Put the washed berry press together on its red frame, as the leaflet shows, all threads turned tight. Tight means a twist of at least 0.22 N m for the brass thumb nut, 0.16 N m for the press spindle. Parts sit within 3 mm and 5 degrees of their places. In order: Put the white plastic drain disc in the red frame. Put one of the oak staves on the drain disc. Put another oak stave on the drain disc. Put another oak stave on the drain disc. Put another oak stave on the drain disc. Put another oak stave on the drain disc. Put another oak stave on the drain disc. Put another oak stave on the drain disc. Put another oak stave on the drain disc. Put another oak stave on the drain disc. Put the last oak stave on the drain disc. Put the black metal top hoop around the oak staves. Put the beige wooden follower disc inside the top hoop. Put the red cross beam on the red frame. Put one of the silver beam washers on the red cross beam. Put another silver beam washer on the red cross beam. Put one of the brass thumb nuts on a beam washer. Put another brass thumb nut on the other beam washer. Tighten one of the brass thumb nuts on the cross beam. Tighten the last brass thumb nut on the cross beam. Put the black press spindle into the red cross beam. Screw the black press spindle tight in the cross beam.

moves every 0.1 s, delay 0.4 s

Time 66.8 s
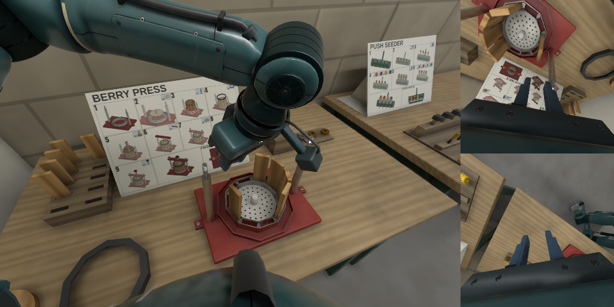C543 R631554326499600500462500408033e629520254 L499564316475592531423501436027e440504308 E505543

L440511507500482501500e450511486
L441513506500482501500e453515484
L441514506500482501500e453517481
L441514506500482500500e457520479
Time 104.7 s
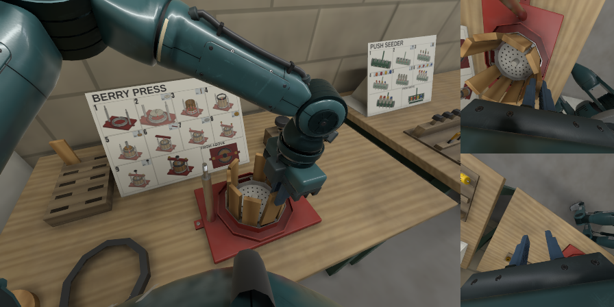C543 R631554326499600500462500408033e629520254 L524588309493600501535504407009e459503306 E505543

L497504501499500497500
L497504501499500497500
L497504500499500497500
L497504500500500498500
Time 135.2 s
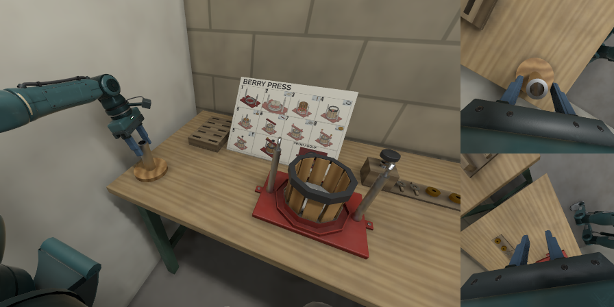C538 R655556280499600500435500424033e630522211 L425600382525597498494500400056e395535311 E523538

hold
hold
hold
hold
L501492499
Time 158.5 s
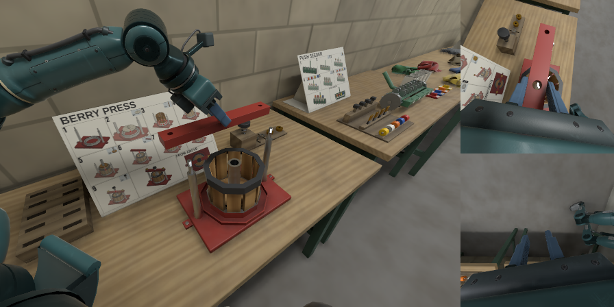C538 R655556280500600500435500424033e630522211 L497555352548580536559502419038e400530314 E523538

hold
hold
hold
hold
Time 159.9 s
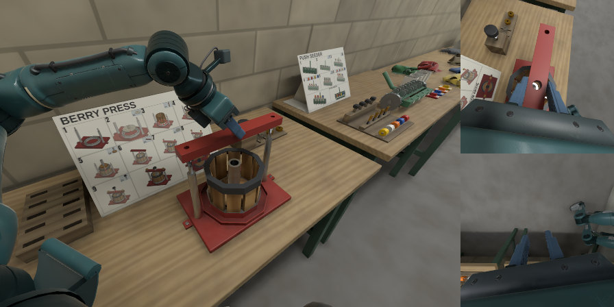C538 R655556280499600500435500424033e630522211 L503561350549580535558500418038e403531317 E523538

L499500500
L499499499500500499500
L499499499
L499500499
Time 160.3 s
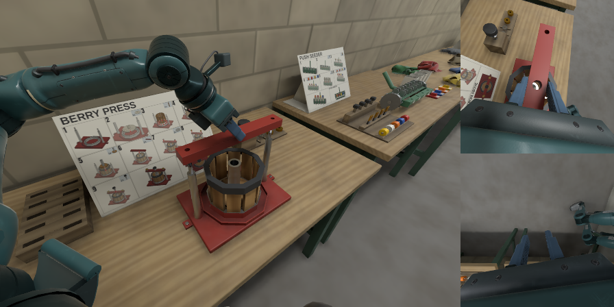C538 R655556280499600500435500424033e630522211 L503563350549580535558500418038e403532317 E523538

L499501499
L500501498
L500501498
L500501498
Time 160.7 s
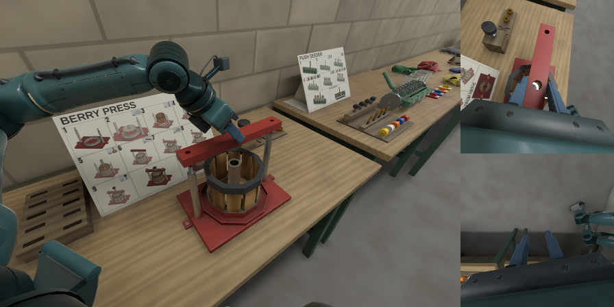C538 R655556280499600500435500424033e630522211 L503565350550579534558499418038e403532317 E523538

L499501499
L499500499
L499498498
hold
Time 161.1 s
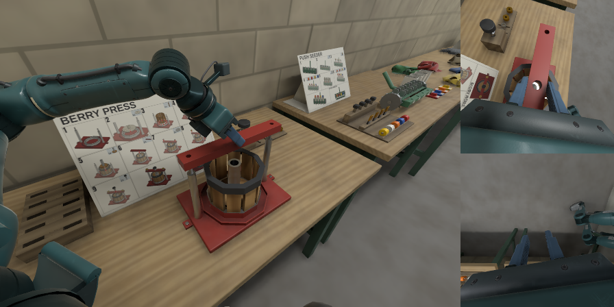C538 R655556280499600500435500424033e630522211 L503567350550579534558499418038e403533317 E523538

L500496498
L500496499
hold
L500495500
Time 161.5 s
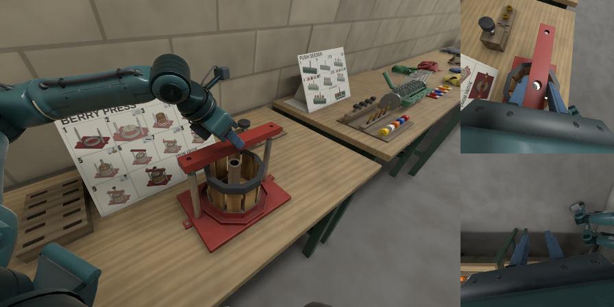C538 R655556280499600500435500424033e630522211 L503569350550580534558499418038e402534317 E523538

hold
L499495500
L498495499
hold
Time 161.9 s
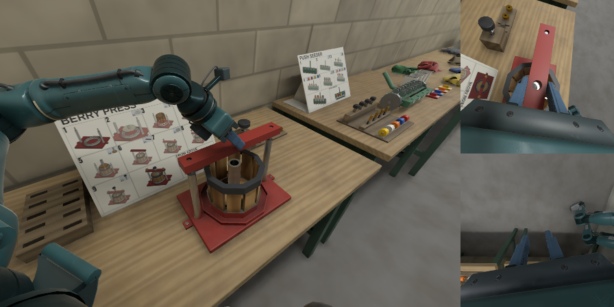C538 R655556280499600500435500424033e630522211 L503569350550580534558499418038e402534317 E523538

L499496498
hold
L500498498
L500500499
L500501499
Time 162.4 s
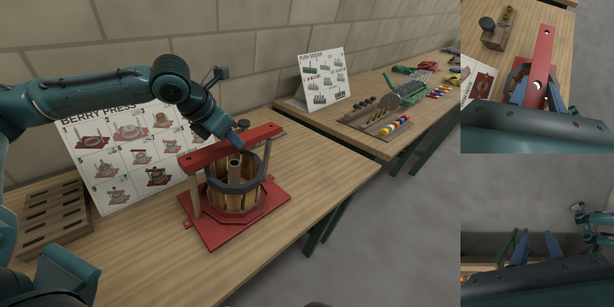C538 R655556280499600500435500424033e630522211 L503569350550579534558499418038e402534317 E523538

L500500499
L499501498
L499501498
L499501499
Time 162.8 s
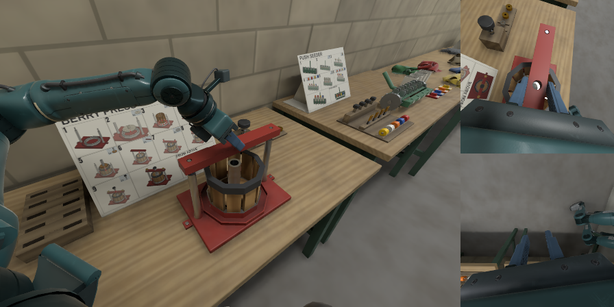C538 R655556280499600500435500424033e630522211 L503570350550580534558499418038e402535317 E523538

L500501499
L500501499
L499499499
L499499499
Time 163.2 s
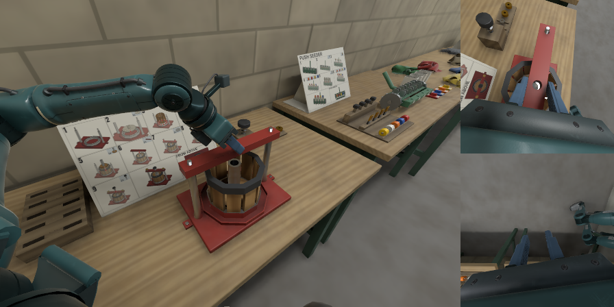C538 R655556280499600500435500424033e630522211 L503573350550579534557499418038e402536317 E523538

hold
hold
L499496499
hold
hold
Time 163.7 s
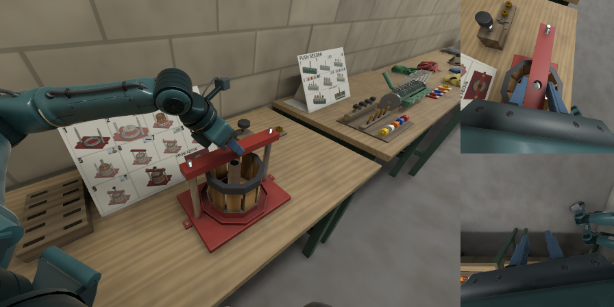C538 R655556280499600500435500424033e630522211 L503574350550579534558499418038e402536317 E523538

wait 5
L500499499500500500513
hold
hold
hold
L499500500
L500488499
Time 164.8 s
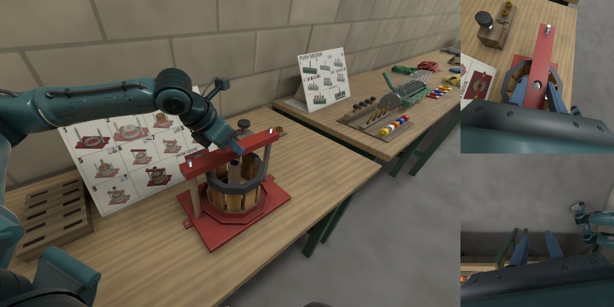C538 R655556280500600500435500424033e630522211 L503574350550579535557499418042e402536317 E523538

L496476501500500502500
L480472506497500506500
L463475511492500511500
L449483515489500515500
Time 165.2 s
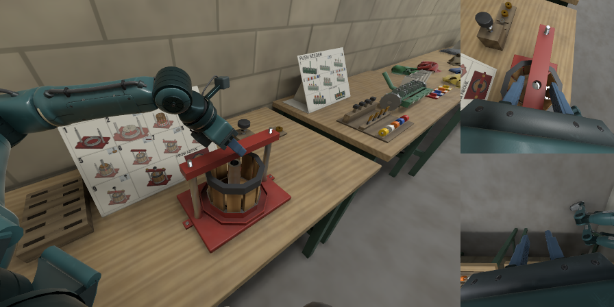C538 R655556280500600500435500424033e630522211 L503573350550579534558499418051e402536317 E523538

L441490518488500517500
L438493519488500518500e497492496
L439494518488500518500e501490499
L442494517488500518500
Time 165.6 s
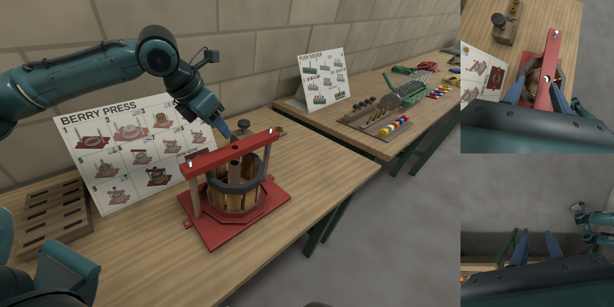C538 R655556280499600500435500424033e630522211 L491561354540587528558500418051e401532316 E523538

L448495516489500516500
L461496512492500512500
L475498507496500508500
L488499503498500505500
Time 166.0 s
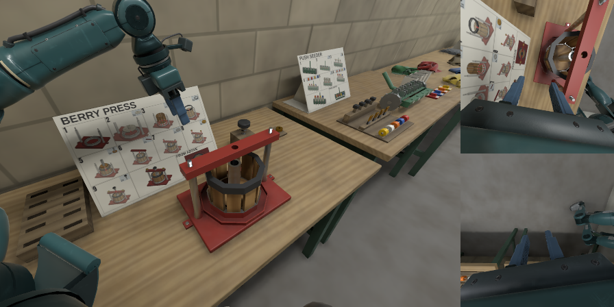C538 R655556280499600500435500424033e630522211 L465558362516598511558500418051e399529313 E523538

hold
hold
hold
hold
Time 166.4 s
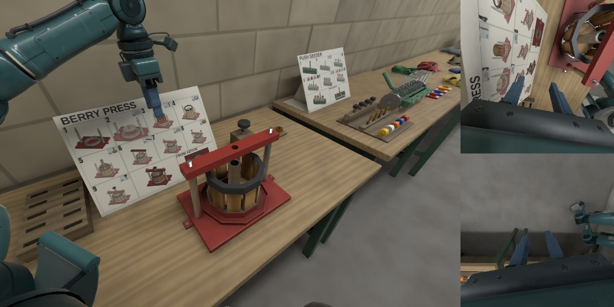C538 R655556280499600500435500424033e630522211 L450556366501600500557500418051e401528315 E523538

hold
L500501501
hold
L500501501
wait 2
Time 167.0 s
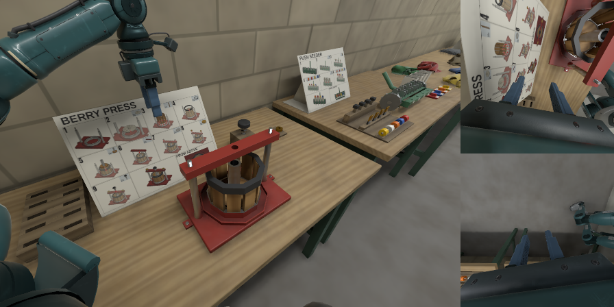C538 R655556280499600500435500424033e630522211 L450556366500600500558500418051e401527315 E523538

hold
B501498505
B503495513
B505491521
B507487529
B509484537
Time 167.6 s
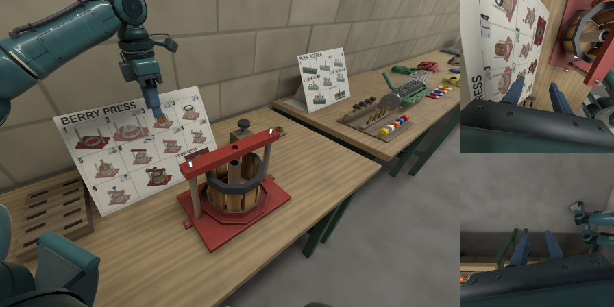C538 R655556280499600500435500424033e630522211 L450556366500600500558500418051e401527315 E523538

B512481545
B513478551
B515476557
B516474563
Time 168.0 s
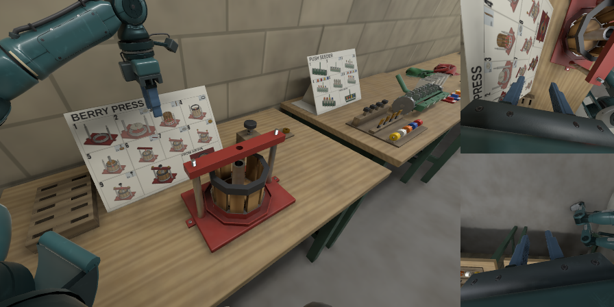C538 R655556280500600500435500424033e630522211 L450556366500600500558500418051e401527315 E523538

B518472568
B519470572
B520469575
B520468578
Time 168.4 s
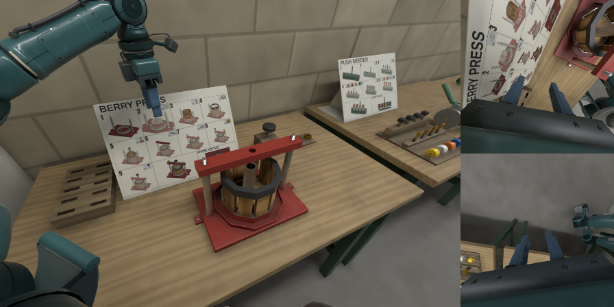C538 R655556280499600500435500424033e630522212 L450556366500600500558500418051e401527315 E523538

B521467580
B521467580
B521467580
B521468579
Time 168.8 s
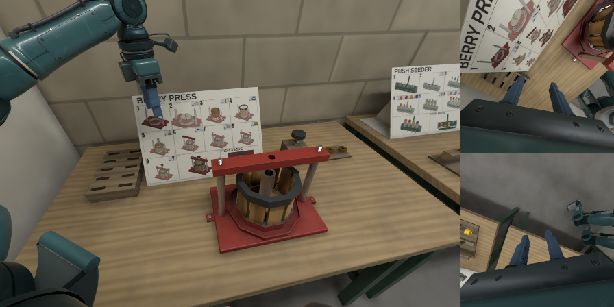C538 R655556280499600500435500424033e630522212 L449556366500600500558500418051e401527315 E523538

B520468577
B519469574
B519471570
B518473566
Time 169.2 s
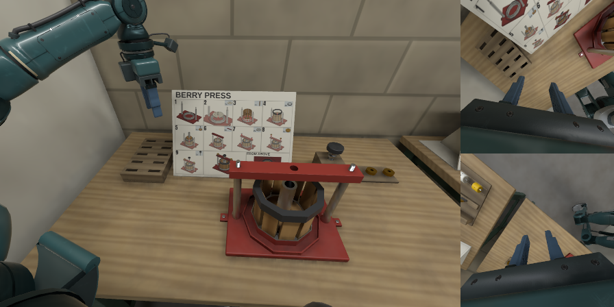C538 R655556280499600500435499424033e630522212 L449556366500600500558500418051e401527315 E523538

B516475561
B514477555
B512480549
B510482542
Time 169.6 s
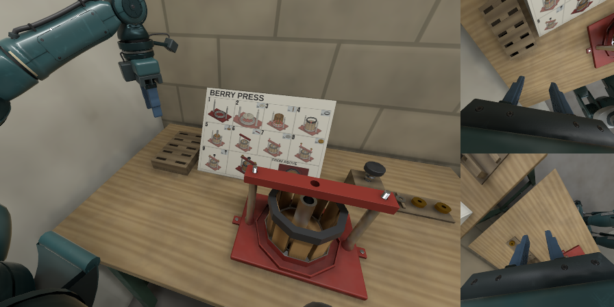C538 R655556280499600500435500424033e630522212 L449556366500600500558500418051e401528315 E523538

B508485534
B506489526
B504493518
B502496510
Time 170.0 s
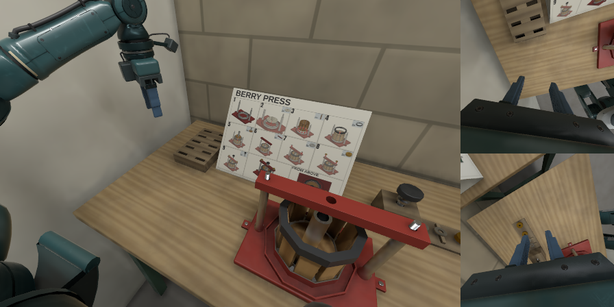C538 R655556280499600500435499424033e630522212 L449556366500600500558500418051e401527315 E523538

hold
hold
hold
hold
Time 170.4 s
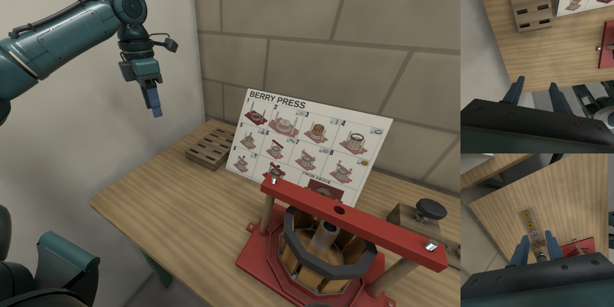C538 R655556280499600500435500424033e630522212 L449556366500600500558500418051e401527315 E523538

hold
E498500
E485502
E458507
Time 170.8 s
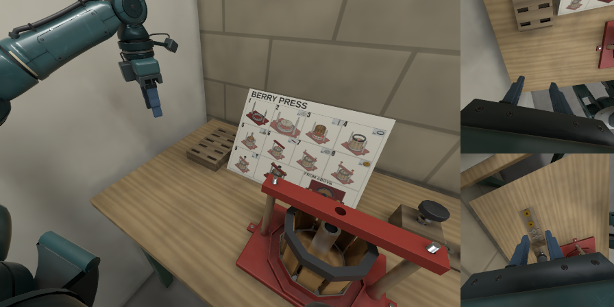C538 R655556280500600500435500424033e630522211 L450556366500600500558500418051e401527315 E523538

E424514
E394520
E376523
E372524
E383521
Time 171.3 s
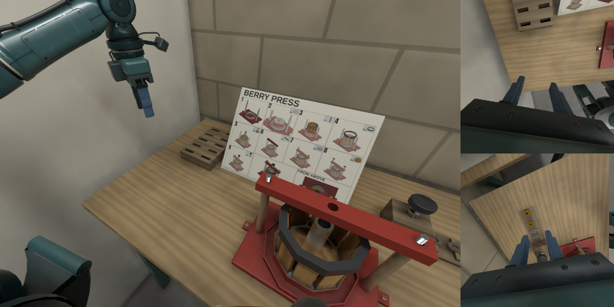C539 R651556289499600500440500420033e631522220 L441556363500600500563500422051e396527309 E519539

E408517
E443510
hold
hold
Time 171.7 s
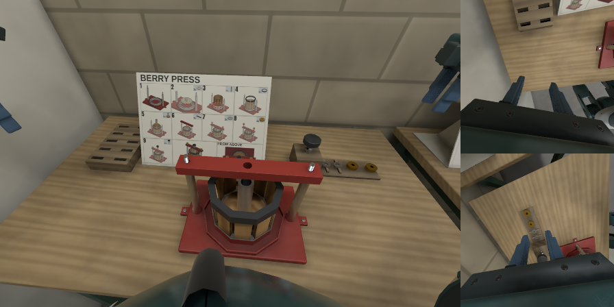C544 R603554355500600500485500401033e619520285 L384554319500600500592500461051e370525250 E491544

hold
hold
hold
hold
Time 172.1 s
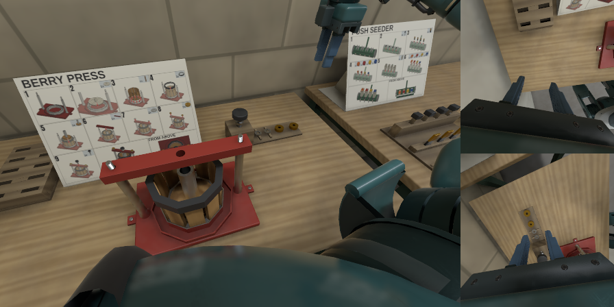C547 R559553382500600500517500402033e596519320 L361553279500600500600500492051e370524209 E472547

R495510501500499500500
R488523502500498500500
R482536504500498500500
R478544505500497500500
R475549506500496500500
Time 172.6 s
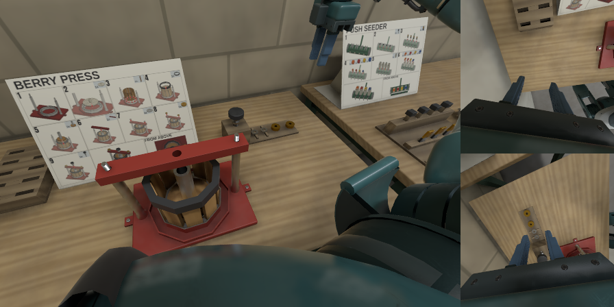C547 R557553383500600500519500402033e595519321 L361553278500600500600500494051e371524208 E472547

R473552506501496500500
R473553505501496500500e485508511
R474551505500496501500
R476547506500496501500
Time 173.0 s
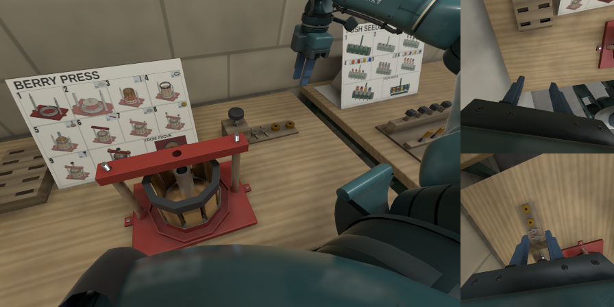C547 R548570385500600499523499403033e593522324 L361553278500600500600500494051e371524208 E472547

R478543505501497500500
R484532503501498500500
R490520502
R495509502
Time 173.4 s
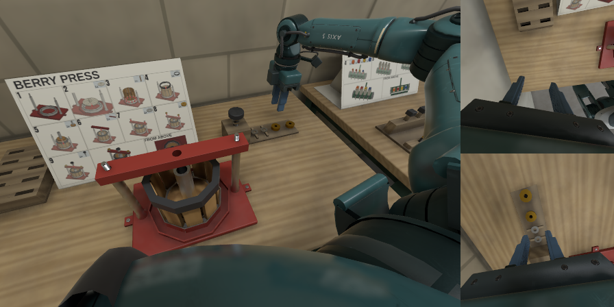C547 R536593387500600499529499404033e586526329 L361553278500600500600500494051e371524208 E472547

hold
hold
hold
hold
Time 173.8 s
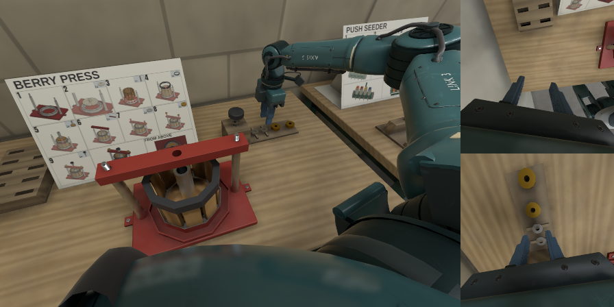C547 R530606388500600500531500405033e579531333 L361553278500600500600500494051e371524208 E472547

R501511499
R501522498
R501523499
R501519500
R500511500
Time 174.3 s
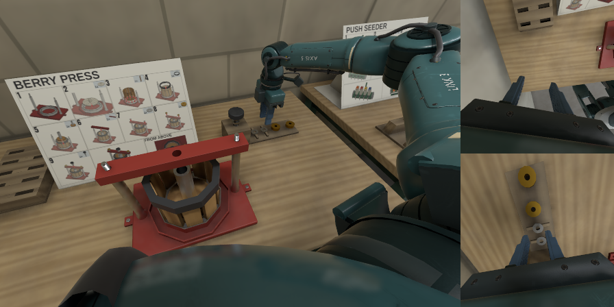C547 R530606388500600500531500405033e578532333 L361553278500600500600500494051e371524208 E472547

hold
hold
hold
R500501500
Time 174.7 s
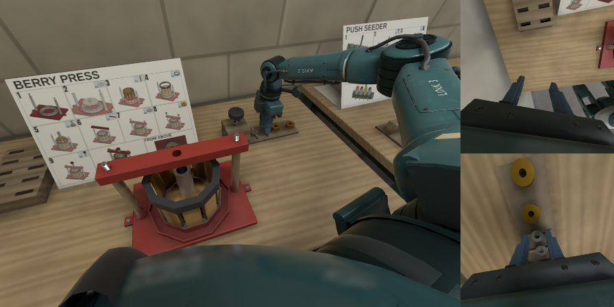C547 R531616388500600500531500405033e577535334 L361553278500600500600500494051e371524208 E472547

R501502500
R500503499500499500500
R500504499
R500505500
R500500500
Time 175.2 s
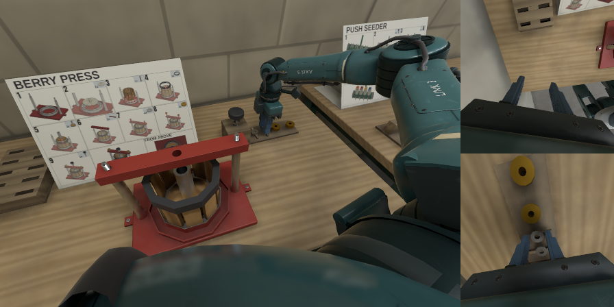C547 R530616388500600500531500405033e577536334 L361553278500600500600500494051e371524208 E472547

hold
hold
hold
hold
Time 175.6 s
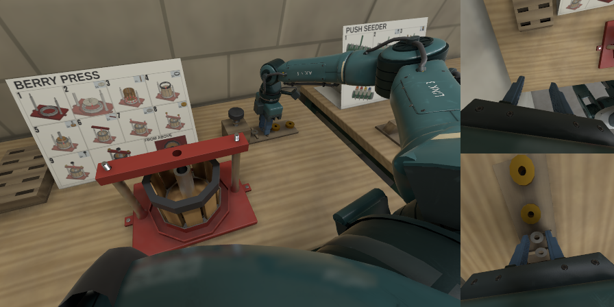C547 R530617388500600500532500405033e577536334 L361553278500600500600500494051e371524208 E472547

hold
R500500500500500500481
hold
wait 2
R500496500
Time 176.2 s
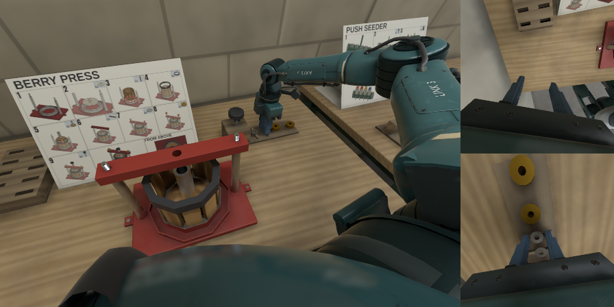C547 R530617388500600500532500405033e577536334 L361553278500600500600500494051e371524208 E472547

R500485500
R498472498
R493458493
R486450487
